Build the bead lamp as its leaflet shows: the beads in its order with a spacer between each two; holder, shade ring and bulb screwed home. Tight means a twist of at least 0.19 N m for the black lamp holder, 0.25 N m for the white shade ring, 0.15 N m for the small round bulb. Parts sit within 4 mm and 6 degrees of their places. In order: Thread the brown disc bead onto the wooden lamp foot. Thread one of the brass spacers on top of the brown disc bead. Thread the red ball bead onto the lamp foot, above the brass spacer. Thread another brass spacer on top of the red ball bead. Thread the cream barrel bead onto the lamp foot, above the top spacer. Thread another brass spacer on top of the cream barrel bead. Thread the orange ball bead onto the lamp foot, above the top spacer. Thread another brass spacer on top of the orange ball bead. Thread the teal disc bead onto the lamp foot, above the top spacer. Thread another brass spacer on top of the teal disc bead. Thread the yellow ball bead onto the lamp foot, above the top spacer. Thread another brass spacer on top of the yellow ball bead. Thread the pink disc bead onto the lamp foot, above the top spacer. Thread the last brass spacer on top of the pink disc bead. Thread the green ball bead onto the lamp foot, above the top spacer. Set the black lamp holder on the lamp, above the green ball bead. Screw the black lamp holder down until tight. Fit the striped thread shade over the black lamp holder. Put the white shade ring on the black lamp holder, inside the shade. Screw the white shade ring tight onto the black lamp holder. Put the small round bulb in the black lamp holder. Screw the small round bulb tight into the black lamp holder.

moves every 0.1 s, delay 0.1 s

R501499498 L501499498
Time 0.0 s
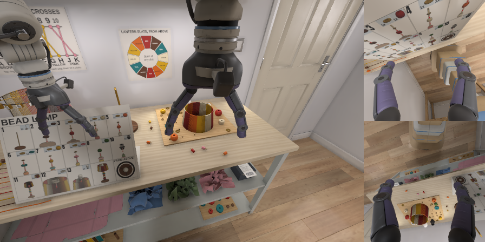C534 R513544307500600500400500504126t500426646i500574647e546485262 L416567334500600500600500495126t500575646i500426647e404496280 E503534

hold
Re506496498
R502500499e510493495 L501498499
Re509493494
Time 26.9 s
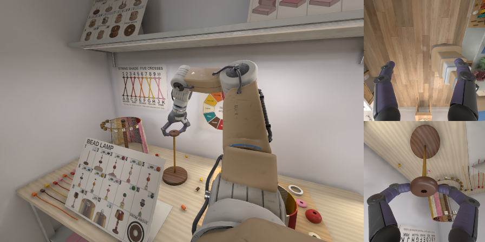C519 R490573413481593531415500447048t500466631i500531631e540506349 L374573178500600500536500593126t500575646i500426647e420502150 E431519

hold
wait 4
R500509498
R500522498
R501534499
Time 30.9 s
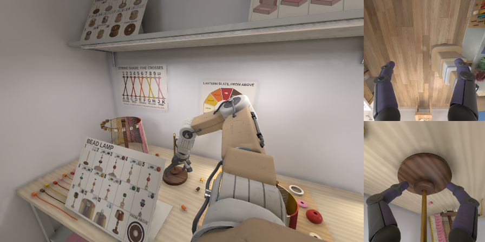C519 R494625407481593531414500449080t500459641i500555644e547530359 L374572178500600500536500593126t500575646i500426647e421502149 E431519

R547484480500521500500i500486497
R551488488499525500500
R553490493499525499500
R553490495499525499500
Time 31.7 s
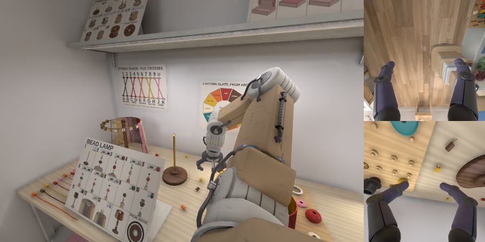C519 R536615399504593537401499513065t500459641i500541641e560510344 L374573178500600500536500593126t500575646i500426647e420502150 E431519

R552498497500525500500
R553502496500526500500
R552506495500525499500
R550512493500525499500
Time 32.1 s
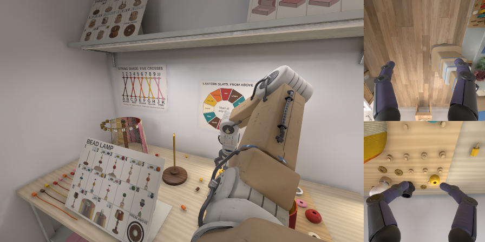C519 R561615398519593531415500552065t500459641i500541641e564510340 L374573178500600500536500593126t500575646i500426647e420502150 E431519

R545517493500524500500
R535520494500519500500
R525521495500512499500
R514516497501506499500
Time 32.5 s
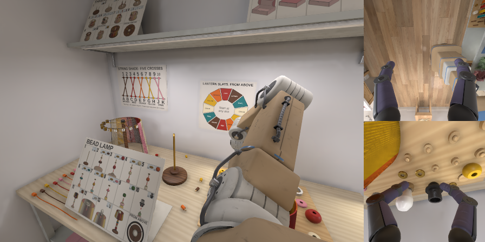C519 R579623395527593524435500576065t500459641i500541641e567515342 L373573178500600500536500593126t500575646i500426647e420502150 E431519

R506511498
hold
R500500499
hold
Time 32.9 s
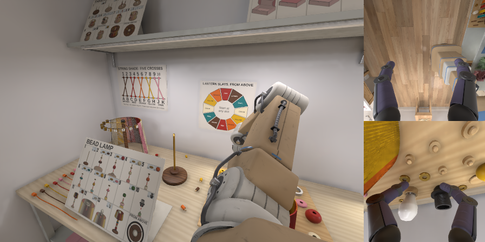C519 R581627395529593523438500578065t500459641i500541641e567519344 L373573178500600500536500593126t500575646i500426647e420502150 E431519

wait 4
R500499500
hold
R501499499
hold
hold
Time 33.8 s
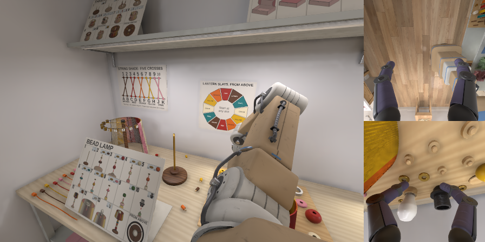C519 R581628395529593523437500578065t500459641i500541641e567519344 L373573178500600500536500593126t500575646i500426647e420502150 E431519

R501503499t500506496i500487490
R501508498t500512489
R501509498t500511490i500489491
R501507499i500494497
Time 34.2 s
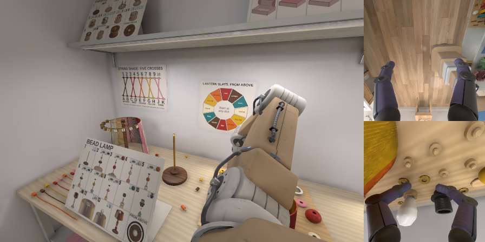C519 R581630395529593523437500578044t500468634i500529633e567521345 L373573178500600500536500593126t500575646i500426647e420502150 E431519

R501506499
R500505499t500502500
R500503499500500500500t500497503i500498499
R501502499t500503500i500500499
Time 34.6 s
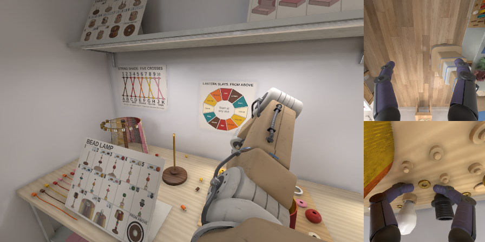C519 R581633395529593523438500578036t500472630i500525631e567523346 L373573178500600500536500593126t500575646i500426647e420502150 E431519

hold
Rt500504499
hold
Rt500500499
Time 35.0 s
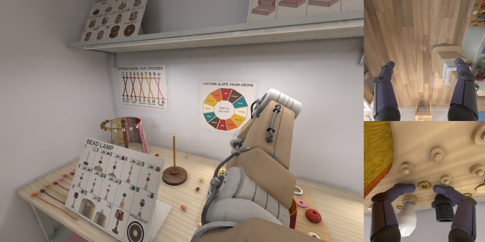C519 R581634395529593523438500578033t500474630i500525630e566523347 L373573178500600500536500593126t500575646i500426647e420502150 E431519

Rt500501499i500496499
R500500498t500503499i500493498
Rt500506498i500490496
Rt500506498i500491497
Rt500505499i500493498
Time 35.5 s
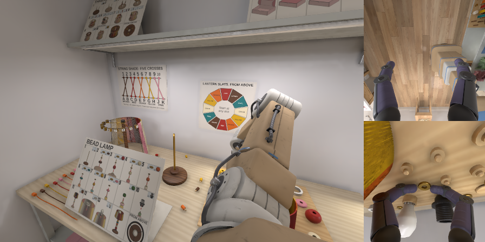C519 R581634395529593523438500578022t500479628i500517627e566524347 L373573178500600500536500593126t500575646i500426647e420502150 E431519

Ri500496500
Rt500504499i500495499
R501500500i500494498
Rt500506498i500492497
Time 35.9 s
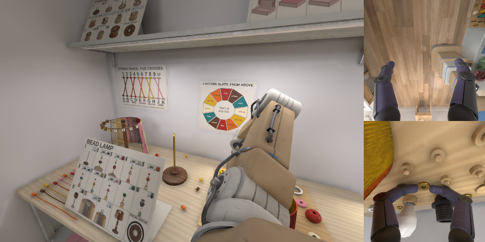C519 R581634395529593523438500578020t500480628i500517628e566524347 L373573178500600500536500593126t500575646i500426647e420502150 E431519

Rt500506499i500491497
R501499499
R501494499
R500487499
R496473500500497500500
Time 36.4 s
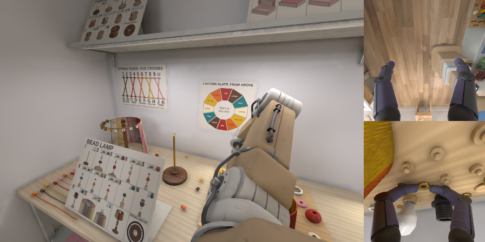C519 R581633395529593523438500578020t500480630i500517629e567523347 L373573178500600500536500593126t500575646i500426647e420502150 E431519

R491460502500494500500t500504499i500495498
R482456505500490500500
R473457508500486500500t500504498i500494497e490473489
R467459510500485500500t500505497i500493496
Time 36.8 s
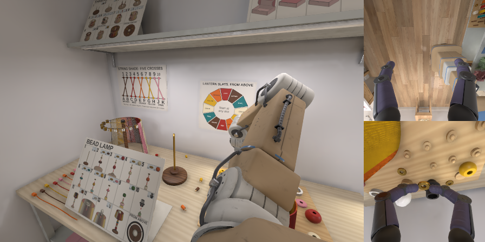C519 R575617397526593526429500570020t500481630i500517630e566514341 L373573178500600500536500593126t500575646i500426647e420502150 E431519

R464460511500484500500i500492496
R464459511500483501500t500506497i500491496
R465458510500483501500t500507496i500490495
R467458507500482500500
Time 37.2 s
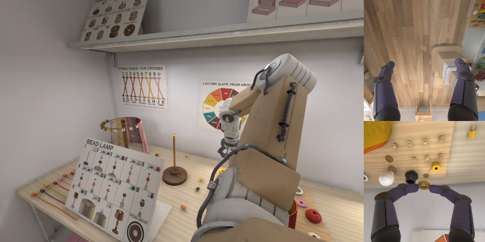C519 R559600402519593532414500551019t500481630i500517630e561503337 L373573178500600500536500593126t500575646i500426647e420502150 E431519

R466458506500481500500i500489495e495488490
R464460505500481501500e503497495
R462462506500480501500e504502500
R460466505500479500500e500505506
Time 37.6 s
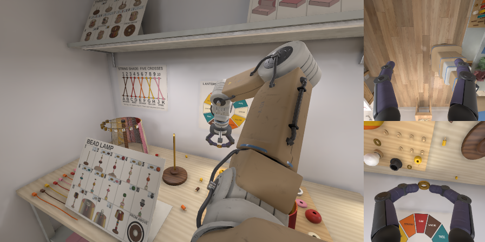C519 R544583405509593536403500525019t500481630i500517630e560498333 L374573178500600500536500593126t500575646i500426647e420502150 E431519

R456469505499478500500e495507512
R453473506499477500500e490507516
R452479506500477501500e482502514
R450483507500477501500e475497512
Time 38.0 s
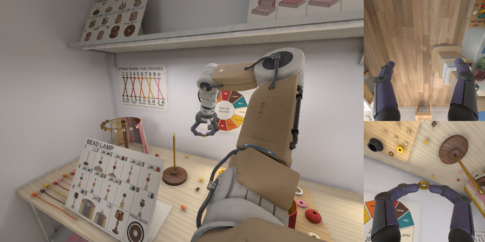C519 R524571408497593536400501491019t500481630i500517630e558501337 L374573178500600500536500593126t500575646i500426647e420502150 E431519

R449485507500476500500
R451490507500476500500
R453494507501478501500
R462499506501485501500
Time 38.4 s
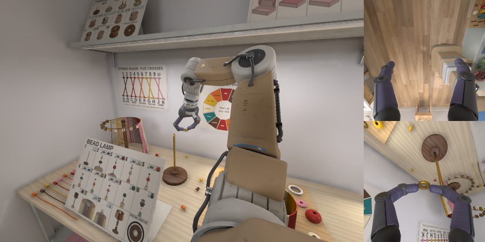C519 R501566411485593533410501457019t500481630i500517630e546499341 L374573178500600500536500593126t500575646i500426647e420502150 E431519

R472502504500492501500
R482503502t500506497i500490495
R491503500i500491496
R497501499501500501500t500503498i500495497
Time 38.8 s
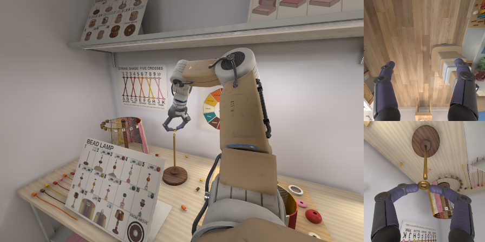C519 R490567413482593531415500448019t500481630i500517630e537499345 L374573178500600500536500593126t500575646i500426647e421502150 E431519

hold
hold
hold
R501499499
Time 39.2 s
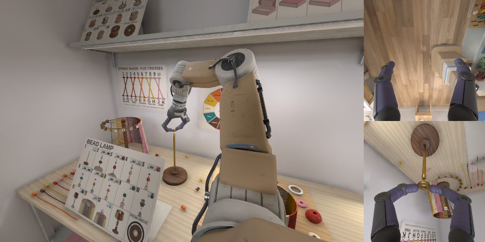C519 R489568413481593531415500448019t500480630i500517630e537500345 L374573178500600500536500593126t500575646i500426647e420502150 E431519

R502501498
R502502498
R502503498
R501503498
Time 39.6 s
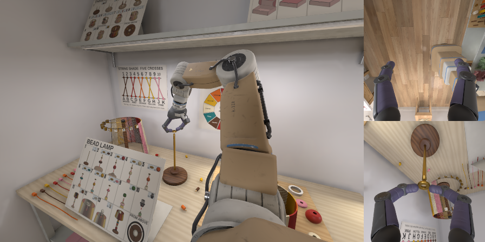C519 R490569413481593531415500448019t500480630i500517630e538500345 L374573178500600500536500593126t500575646i500426647e420502150 E431519

R501503498
R501503498
R501503498
R501503499
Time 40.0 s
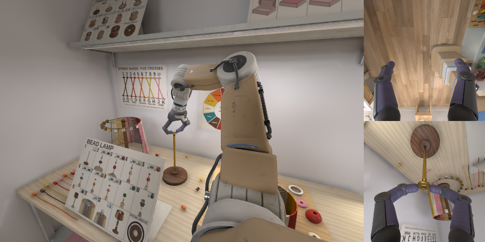C519 R490571413481593531415500448019t500480630i500517630e538501346 L374573178500600500536500593126t500575646i500426647e420502150 E431519

R501504499
R501504498
R501503498t500504499i500494498
hold
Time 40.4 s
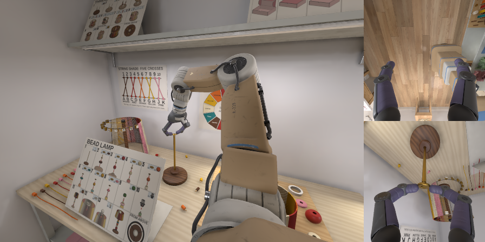C519 R490573413481593531415500448020t500481630i500517629e539502347 L374573178500600500536500593126t500575646i500426647e420502150 E431519

Ri500495498
hold
R501500500
R501509500
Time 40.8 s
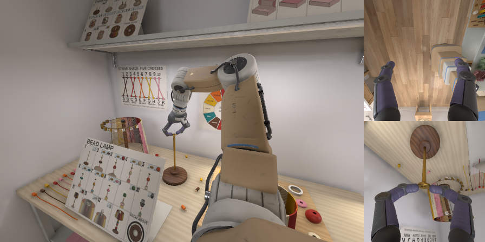C519 R490574413481593531415500448019t500481630i500517629e539502347 L374573178500600500536500593126t500575646i500426647e420502150 E431519

R501521499t500504498i500493497
R501531499t500503498i500494498
R501538499
R501541498
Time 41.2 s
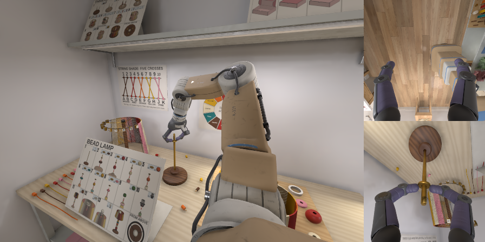C519 R490584413481593531415500448019t500481630i500517630e540506350 L374573178500600500536500593126t500575646i500426647e420502150 E431519

R501541498
R501541499
R501541499
R501541498t500504498i500493496
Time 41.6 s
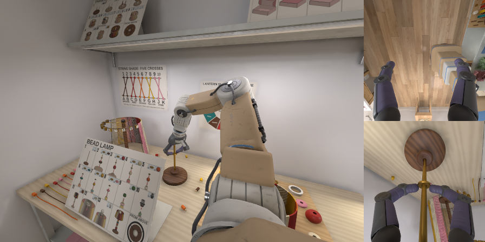C519 R490603413481593531415500448019t500481630i500517630e542516355 L374573178500600500536500593126t500575646i500426647e420502150 E431519

R501540498t500505498i500492496e495522510
R501536499t500504498i500493496
R502529499t500505498i500492496
R502519498i500491495
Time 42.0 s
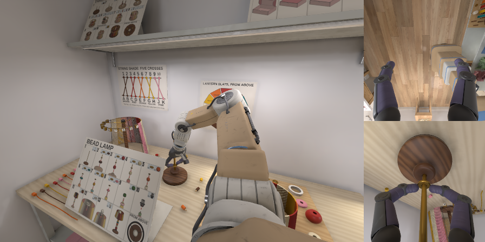C519 R490620413481593531415500448019t500481630i500517630e540526359 L374573178500600500536500593126t500575646i500426647e421502150 E431519

R502510498t500503498i500494497
R502504499t500504498i500493497
Ri500492496
Rt500505497i500490495
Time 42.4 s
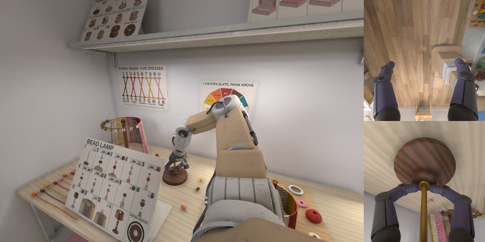C519 R490625413481593531415500448019t500481630i500517630e540530361 L374573178500600500536500593126t500575646i500426647e421502150 E431519

Rt500506497
Rt500505498i500491496
Rt500501500i500497499
Rt500499500i500501500
Rt500496500i500503500
Rt500494501i500505500
Rt500493500i500508500
R500498498t500493500
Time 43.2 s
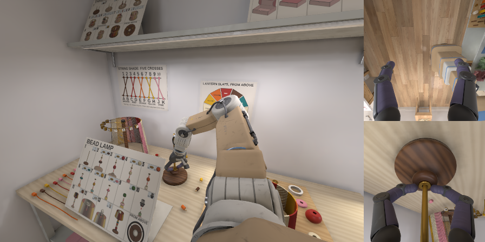C519 R490625413481593531415500448026t500478630i500521630e540530361 L374573178500600500536500593126t500575646i500426647e420502150 E431519

Ri500503500
Rt500498500
Rt500501500
R502497497t500502500
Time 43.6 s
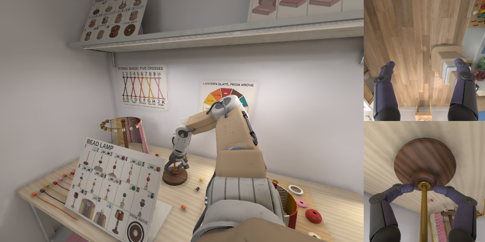C519 R490625413481593531415500448037t500472630i500525630e540530361 L374573178500600500536500593126t500575646i500426647e420502150 E431519

R504493492
R508487486
R512482481
R514480477
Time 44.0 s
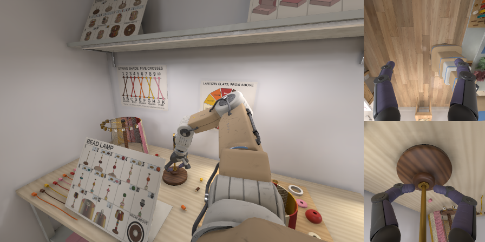C519 R491623410481593531415500448035t500474630i500525630e543527359 L374573177500600500536500593126t500575646i500426647e421502149 E431519

R513483479
R510488484
R506493492
hold
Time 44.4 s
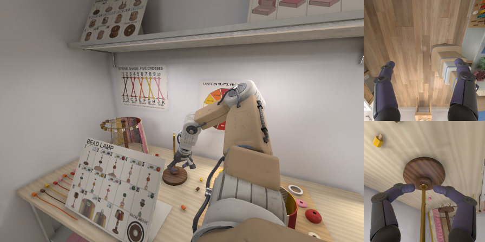C519 R497616402481593532415500448035t500474630i500525630e548519355 L374573178500600500536500593126t500575646i500426647e420502150 E431519

hold
hold
R501498498 B499500500
B492501500
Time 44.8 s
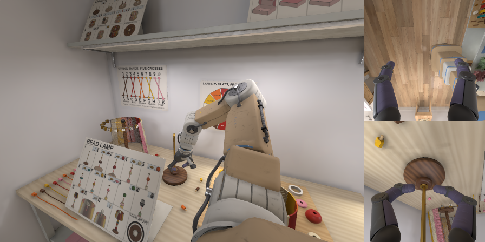C519 R497616402481593531415500448035t500474630i500525630e548518354 L374573178500600500536500593126t500575646i500426647e420502150 E431519

B479502500
B464504500
B453506500
B445507500
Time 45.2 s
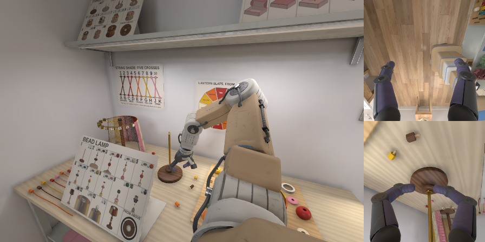C519 R498616401481593531415500448035t500474630i500525630e547518354 L375572177500600500536500593126t500575646i500426647e420502149 E431519

B443506500
B444506500
B450506500
B461505500
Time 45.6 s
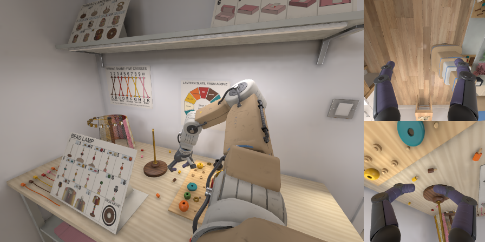C519 R497616402481593531415500448035t500474630i500525630e545518356 L374572178500600500536500593126t500575646i500426647e417502151 E431519

B474503500
hold
hold
hold
